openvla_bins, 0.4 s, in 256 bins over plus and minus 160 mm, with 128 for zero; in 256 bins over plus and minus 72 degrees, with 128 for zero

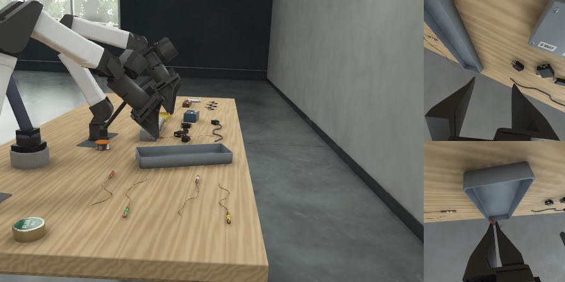R -164 -18 1126, 65 61 44, -37 -26 89, 7. L -147 -105 1332, 56 83 -4, 3 2 100, 75. Camera 377, 4 -96 -26

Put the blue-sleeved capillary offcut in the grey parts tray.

121 135 143 128 134 129 0 128 128 128 128 128 128 255
